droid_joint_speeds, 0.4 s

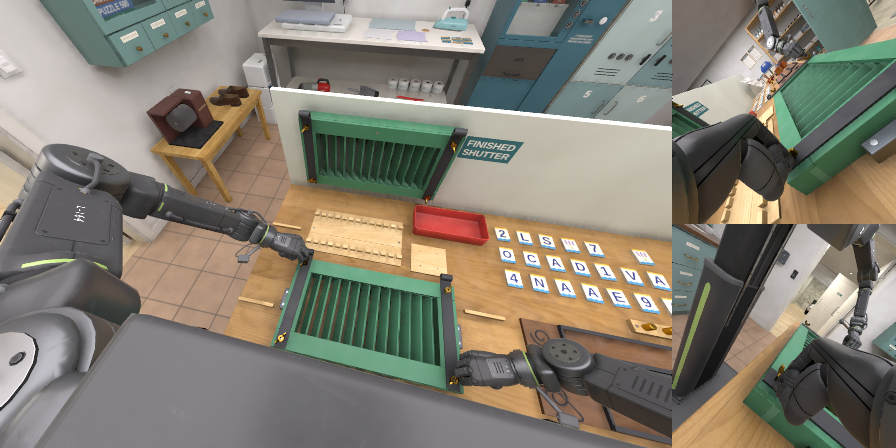R joints 47 83 -107 112 137 -41 -117, 188 -267 60, -17 23 -96, -12 96 26, 0, tips 18 37 68, 15 37 104, 5 36 62, -8 34 56, -19 32 50. L joints 85 52 -141 95 8 29 42, 395 190 62, 4 -26 -96, -4 96 -26, 0, tips 18 -37 68, 14 -41 105, 5 -37 62, -9 -34 56, -19 -32 50. Torso joints 829. Base. Camera 124 15 688, 56 13 -82, 22 -98 0

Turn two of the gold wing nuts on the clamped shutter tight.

[-0.06, 0.05, -0.01, 0.03, 0.18, 0.13, -0.09, 1.00, 0.000, 0.000, 0.000, 0.000, 0.000, 0.000, 0.000, 0.000, 0.000, 0.000, 0.000, 0.000, 0.000, 0.000, 0.000, -0.17, -0.20, 0.30, -0.44, -0.74, 0.66, 0.28, 1.00, 0.000, 0.000, 0.000, 0.002, 0.003, -0.001, 0.000, 0.000, 0.000, 0.000, 0.000, 0.000, 0.000, 0.000, 0.000, 0.001, 0.000, 0.000, 0.000]
